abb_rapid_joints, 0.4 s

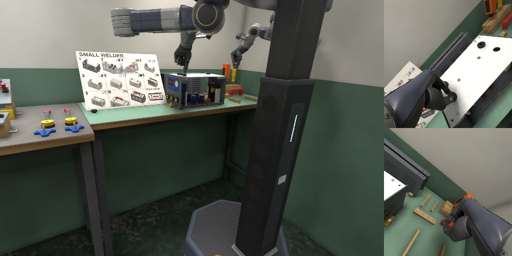R joints 80 82 -79 114 67 -72 34, 463 -316 1037, 0 0 -100, 100 -1 0, 0, tips 12 38 123, 19 47 125, 7 44 68, -10 41 60, -21 40 55. L joints 44 85 -86 126 54 -80 67, 414 91 1018, 0 0 -100, -97 26 0, 0, tips 15 -40 124, 17 -51 125, 6 -44 69, -10 -40 62, -21 -40 56. Torso joints 601. Base. Camera -550 689 1104, 78 -53 -34, -55 -83 5
T_ROB_R: MoveAbsJ [79.8,82.1,-79.0,113.9,66.9,-72.0,34.2], vmax, fine, tool0;
T_ROB_R: g_MoveTo 0.0;
T_ROB_R: Set_thumb [12.1,37.7,122.7];
T_ROB_R: Set_index [19.0,47.5,124.5];
T_ROB_R: Set_middle [6.7,44.0,68.1];
T_ROB_R: Set_ring [-9.7,41.5,60.2];
T_ROB_R: Set_little [-21.1,40.5,54.6];
T_ROB_L: MoveAbsJ [44.4,85.2,-86.4,125.8,54.1,-80.5,67.2], vmax, fine, tool0;
T_ROB_L: g_MoveTo 0.0;
T_ROB_L: Set_thumb [14.6,-40.2,124.2];
T_ROB_L: Set_index [16.6,-51.2,125.3];
T_ROB_L: Set_middle [6.2,-43.5,69.5];
T_ROB_L: Set_ring [-9.7,-40.1,61.6];
T_ROB_L: Set_little [-21.4,-39.6,55.9];
Set_torso [600.7];
Set_base [0.0,0.0,0.0];

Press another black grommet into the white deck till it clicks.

T_ROB_R: Set_thumb [14.0,39.9,122.1];
T_ROB_R: Set_index [18.9,50.0,124.3];
T_ROB_R: Set_middle [6.7,44.0,68.2];
T_ROB_R: Set_ring [-9.9,41.3,59.6];
T_ROB_R: Set_little [-20.6,40.5,54.7];
T_ROB_L: MoveAbsJ [44.6,85.0,-86.7,125.8,53.8,-80.3,67.0], vmax, fine, tool0;
T_ROB_L: g_MoveTo 0.4;
T_ROB_L: Set_thumb [15.6,-44.2,123.2];
T_ROB_L: Set_index [17.8,-47.2,124.4];
T_ROB_L: Set_middle [6.2,-43.5,69.0];
T_ROB_L: Set_ring [-9.7,-41.1,60.5];
T_ROB_L: Set_little [-21.3,-40.4,55.1];
Set_base [0.0,-0.1,0.0];
